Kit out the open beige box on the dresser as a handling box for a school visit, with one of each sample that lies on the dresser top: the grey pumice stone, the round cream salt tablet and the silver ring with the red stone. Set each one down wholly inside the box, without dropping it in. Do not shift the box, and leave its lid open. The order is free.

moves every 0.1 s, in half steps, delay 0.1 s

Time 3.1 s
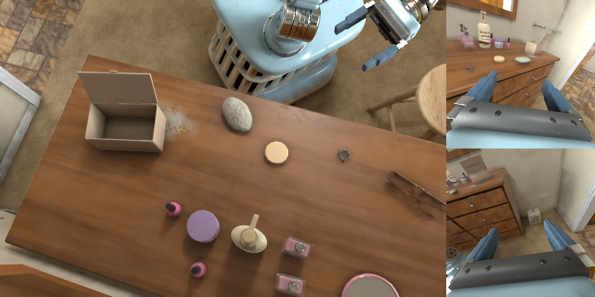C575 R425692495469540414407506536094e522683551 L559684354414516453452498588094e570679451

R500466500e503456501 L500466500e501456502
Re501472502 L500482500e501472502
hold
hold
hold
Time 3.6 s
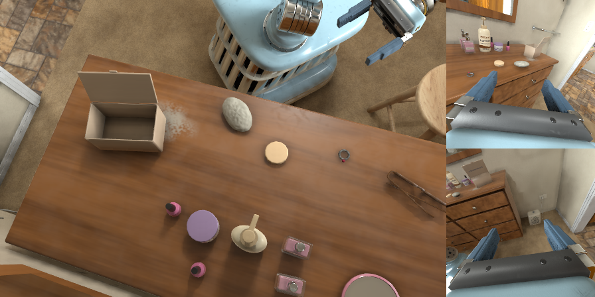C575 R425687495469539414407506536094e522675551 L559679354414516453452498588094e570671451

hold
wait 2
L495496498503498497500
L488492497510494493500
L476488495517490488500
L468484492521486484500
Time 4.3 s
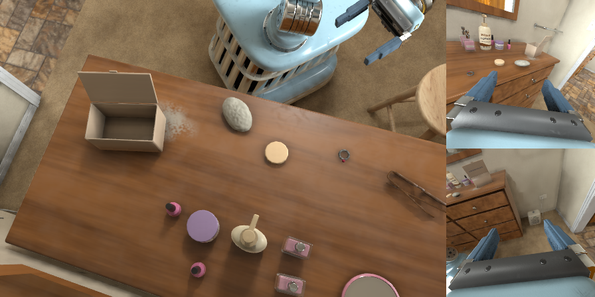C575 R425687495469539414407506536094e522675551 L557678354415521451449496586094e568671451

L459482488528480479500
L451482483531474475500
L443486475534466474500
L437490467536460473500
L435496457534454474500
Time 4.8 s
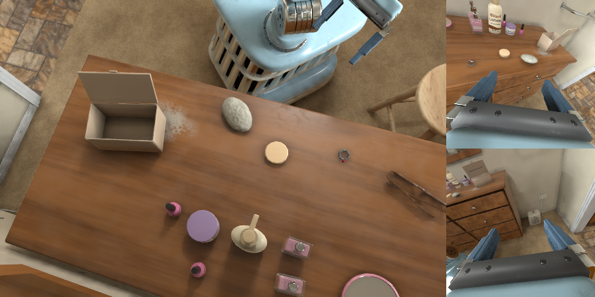C575 R425687495468539414407506537094e522675551 L546674350434549444431487571094e552667451

L435504448531452475500
L434512442529450476500
L437518438523450479500
L442524434518450481500
L449528435515454484500e427508450
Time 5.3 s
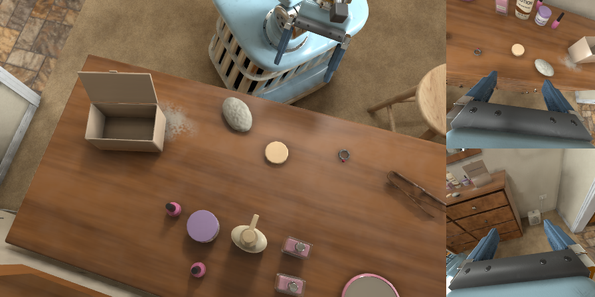C575 R425687495469539414407506537094e522675551 L530677336472574439406491533094e527666442

L457530438512460488500e441510452
L465528448507466490500e452510458
L474524457503474492500e460510465
L482518469502482495500e472508473
L489512481501488497500e484504483
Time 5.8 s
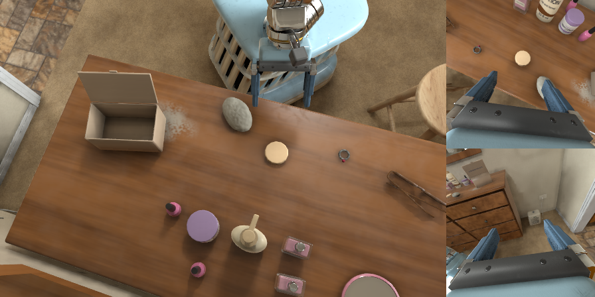C575 R425687495469540414407506536094e522675551 L520685323498581441400500503094e512668430

Le493502494
hold
hold
hold
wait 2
L504496500
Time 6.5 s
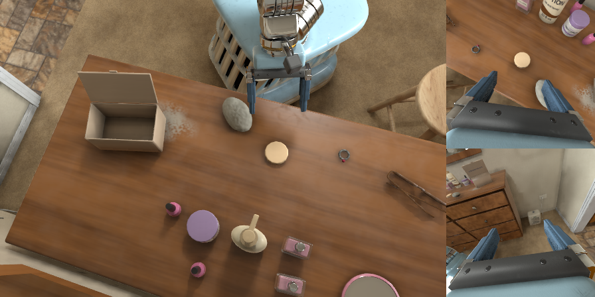C575 R425687495469540414407506536094e522675551 L519686321501581441400500499094e510669428

hold
hold
L502496499
hold
hold
L502508479500500500480
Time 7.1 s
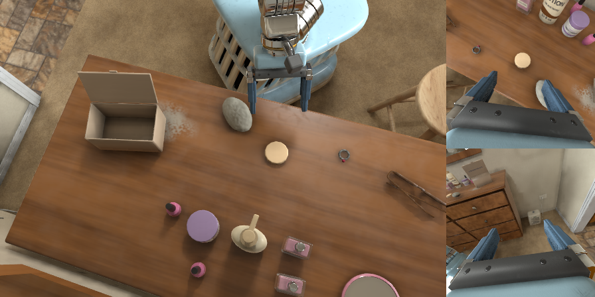C575 R425687495469540414407506536094e522675551 L519685321501581441400500499094e511669428

L501518458498500501500
L500528443
L499532444496502502500
L498532452
L501528462
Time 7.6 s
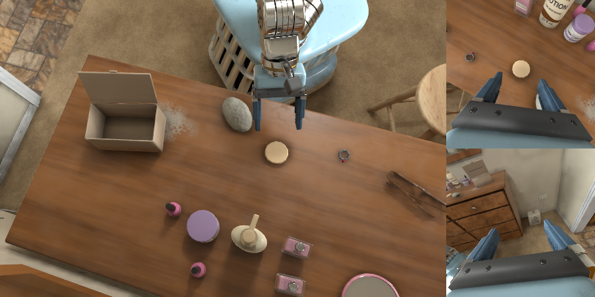C575 R425687495469540414407506536094e522675551 L519691311500580441400500499074e511668421

L501522473
L501516482
hold
L501500497
hold
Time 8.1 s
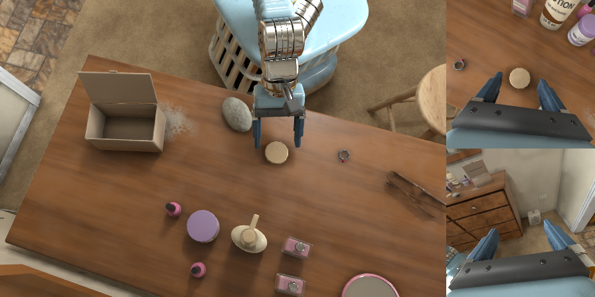C575 R425687495469540414407506536094e522675551 L519696305500580440400500500074e512668417

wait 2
L501506493
L502514486
L503522481503498501500
L503522481
L502520486
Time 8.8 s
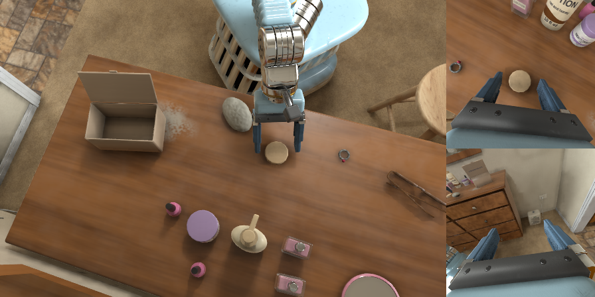C575 R425687495469540414407506536094e522675551 L519699302500580440400500500074e512669415

L502514490
L501506497
L502500499
hold
hold
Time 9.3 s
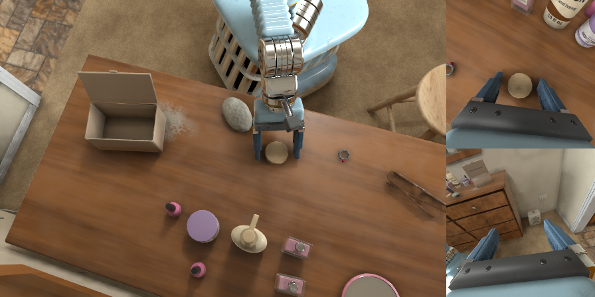C575 R425687495469540414407506536094e522675551 L519702300500581441400500499074e512669413

hold
L502498499500500500460
L502498499500500500460
L503498501500500500460
L501496502500500500460
L501496502500500500490
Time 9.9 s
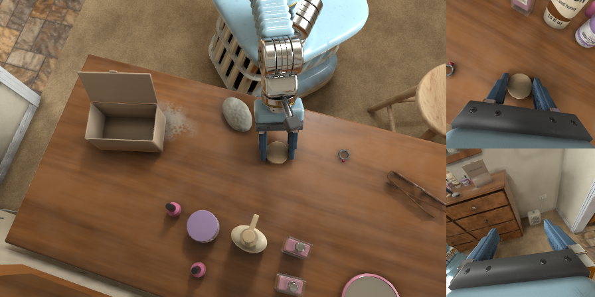C575 R425687495469540414407506536094e522675551 L519703300500581441400500499050e512669413

L500498500500500500490
L501492502500500500490
L502480504
L503466507
L502456510
L501458508
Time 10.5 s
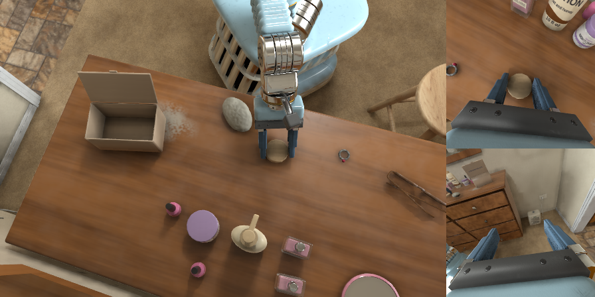C575 R425687495469540414407506536094e522675551 L519700301500581441400500499050e512669413

hold
hold
L503498501
hold
L501494502499504498500
L495484502500518489500
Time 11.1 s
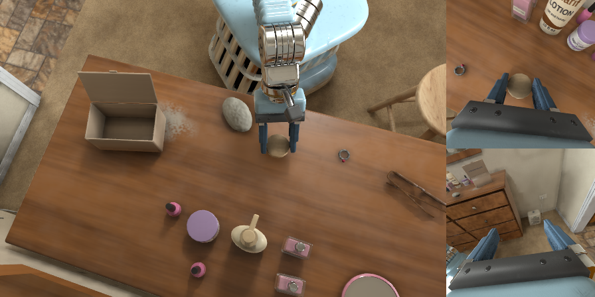C575 R425687495469540414407506536094e522675551 L519695302500581441400500499050e513668413

L490472502500538476500
L486466502500562461500
L483466501499582445500
L481470502498594437500
L482474504496600434500e568486489
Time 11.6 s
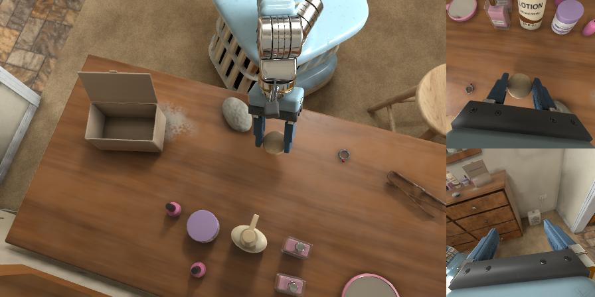C575 R425687495469540414407506536094e522675551 L515688302498581441415529544050e522665412

L484478503496602432500e569488487
L484482503496602432500e560492482
L484484503496602432500e548496480
L484484503496604432500e545498478
L484484503494602433500
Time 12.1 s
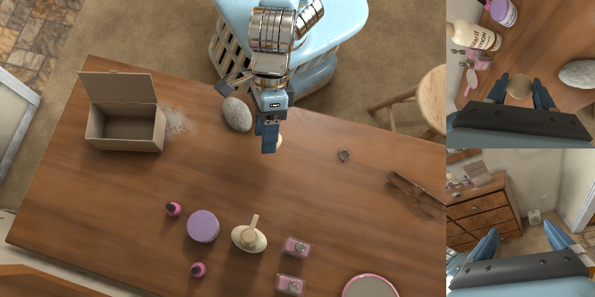C575 R425687495469540414407506536094e522675551 L511684303494581442504558581050e536664408

L481484502492604433500
L479488503491604432500
L477488504492604433500
L477488504491606432500
L477490504490606434500
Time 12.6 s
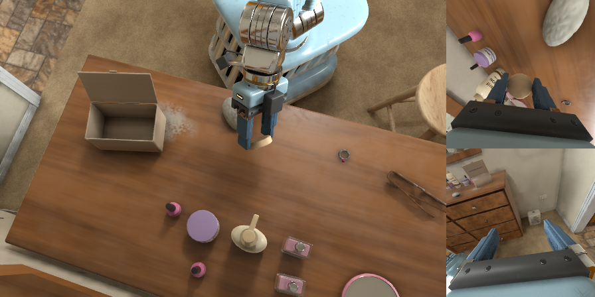C575 R425687495469540414407506536094e522675551 L506682303491582443583537541050e544664403

L476492504488604435500
L474492505486604436500
L472492506485606437500
L474494505485606437500
L473494503485606437500
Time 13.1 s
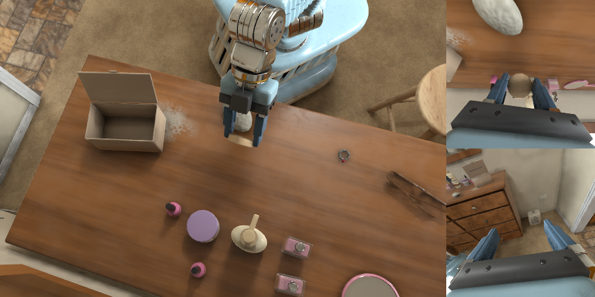C575 R425687495469540414407506536094e522675551 L500680304487582445587483454050e549667395

L471494504483606438500
L471496504481606438500
L472496506478606437500e504514470
L471498504479606439500e504516465
L471498504477606440500e503518463
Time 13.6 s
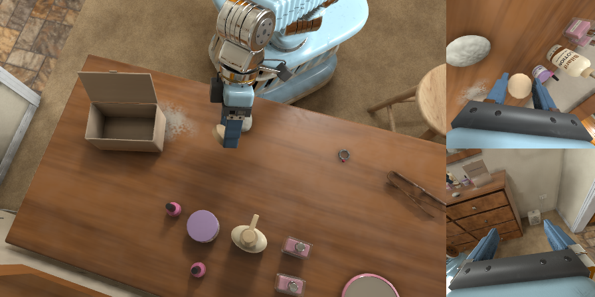C575 R425687495469540414407506536094e522675551 L492680305482583447501446416050e550670388

L468496506476608441500
L472498506476606441500
L474498505475602443500
L477498504476596447500
L482496504478578457500
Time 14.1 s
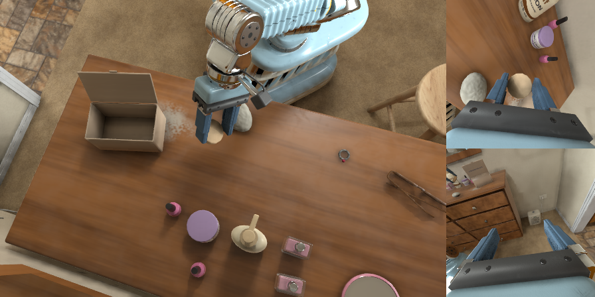C575 R425687495469540414407506536094e522675551 L485680306477583449416457468050e550674380

L486498504483558468500
L493498503490532483500
hold
L501496502500502500500
hold
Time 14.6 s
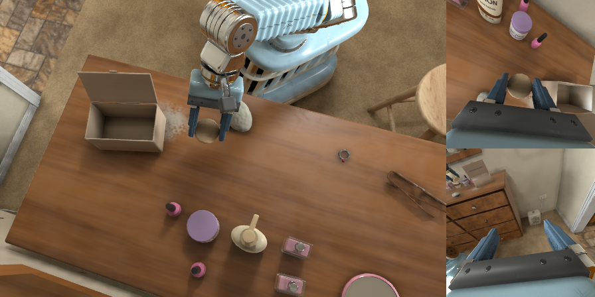C575 R425687495469540414407506536094e522675551 L482680306475583449403478512050e549675377

hold
L484492503502502504500
L461488507504504505500
L439484510506508508500
L425482514508508512500
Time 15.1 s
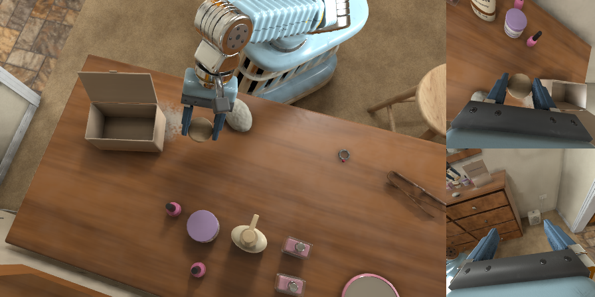C575 R425687495469540414407506536094e522675551 L477679307472583452404475513050e546677374

L411478516509510516500
L398480517509510516500
L397488520511512515500
L406498520510512513500
L423512519511510510500
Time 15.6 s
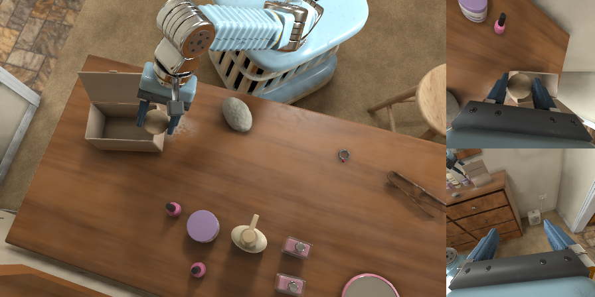C575 R425687495469540414407506537094e522675551 L452676311457583464410462519050e518684371

L441522516511506506500
L452534511510506502500
L458542508511506500500
L467546504510506498500
L470544502510504498500
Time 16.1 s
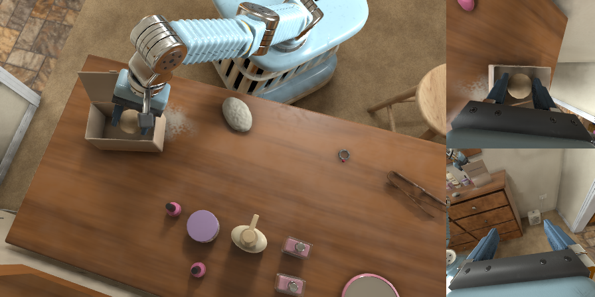C575 R425687495469540414407506537094e522675551 L440684314454585473411458520050e508688372

L476542500507504497500
L480538500507504497500
L482536499507504497500
L486532498505504498500
L488530499504502498500
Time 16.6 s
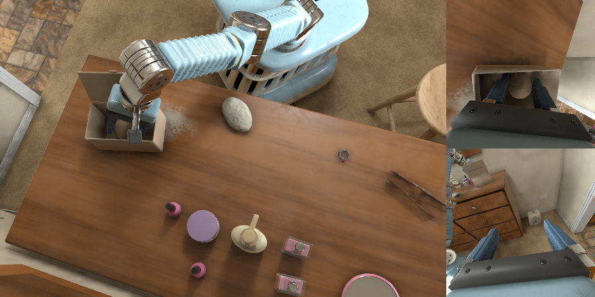C575 R425687495469540414407506536094e522675551 L434695314456588481411460521050e504693370

L493524499504502498500
L496512500
hold
hold
hold
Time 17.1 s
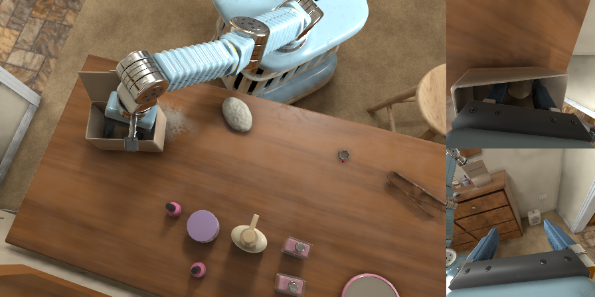C575 R425687495469540414407506536094e522675551 L432699313457588483411460521050e503695368

L503498501500500500510
L503498501500500500506
hold
hold
L505490502501496502500
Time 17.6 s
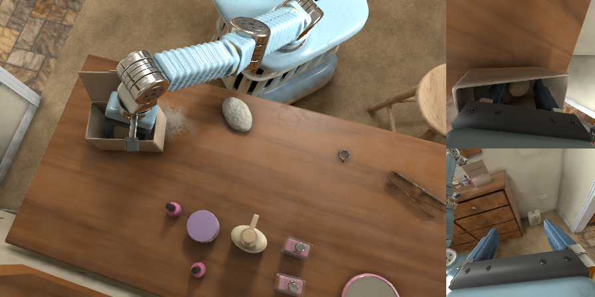C575 R425687495469540414407506536094e522675551 L432699313457588483411460521056e504695367

L510478502502490504500
L514466502503486507500
L516460502502482510500
L520456500502480510500
L523452498503478512500
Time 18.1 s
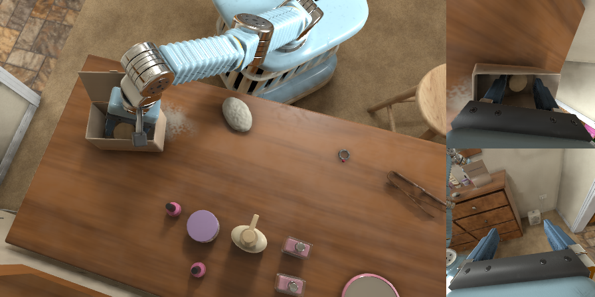C575 R425687495469540414407506536094e522675551 L435692313454586479411455509056e507692368

L524450500506476513500
L528452498505474511500
L528456498505476511500
L530458498505476511500
L531462497505476511500
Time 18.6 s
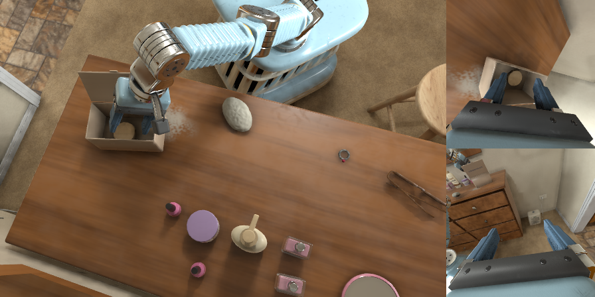C575 R425687495469540414407506536094e522675551 L441683312451583474416447491056e509689371

L534466498504476509500
L540472495506474508500e552490483
L548478494509472511500e565490479
L560482493510466513500e591486483
L574488493511460515500e611478494
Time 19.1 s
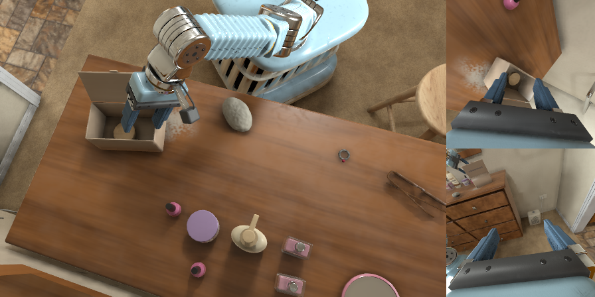C575 R425687495469540414407506536094e522675551 L450676311450580467425441469056e520685368

L583494495513454518500e621472511
L592500494516450521500e618462539
L592504496515450519500e599450569
L580506497514456516500e563446590
L566508496513464514500e521442609
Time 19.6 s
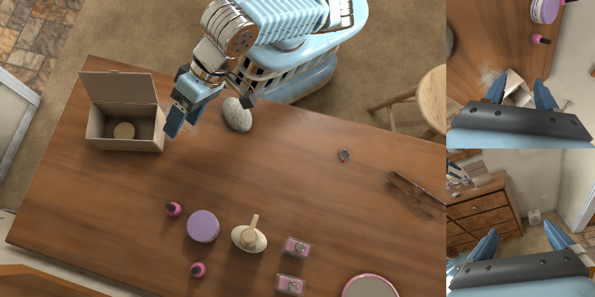C575 R425687495469540414407506536094e522675551 L472677309454577455457437436056e551674379

L561510494512466512500e474442628
L569508493513462514500
L578508493513456518500
L592506494515452524500
L600508494516448526500
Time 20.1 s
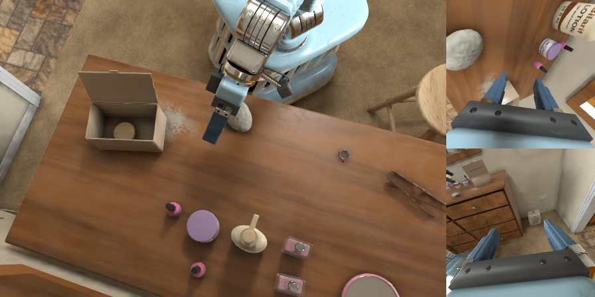C575 R425687495469540414407506536094e522675551 L488679308459576449487440421056e545665402

L608510491519444527500
L608512491520444526500e486494537
L608514491520444526500e486496526
L606514492519444527500e489498518
L607514494519446527500e493500510
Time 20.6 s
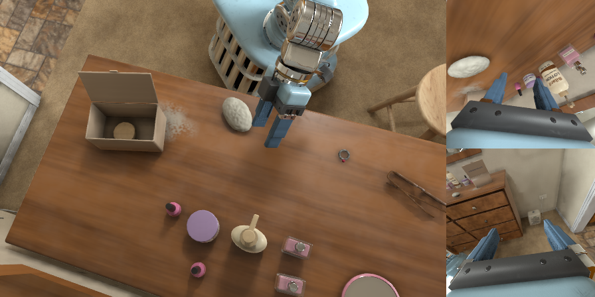C575 R425687495469540414407506536094e522675551 L514683305467575443538456419056e542662414

L610514492519446529500e496502502
L609516493519446529500
L604520493518448529500
L598526493516452526500
L590532495514458522500
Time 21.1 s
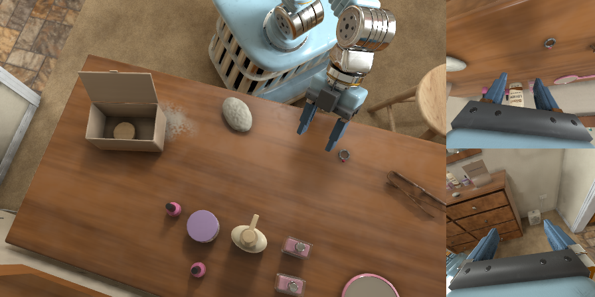C575 R425687495469540414407506536094e522675551 L540687304474577442579483441056e542663414

L574534495513464518500
L560536497509472516500
L543532498507480510500e496502491
L528524498504486505500
L517514499503492503500
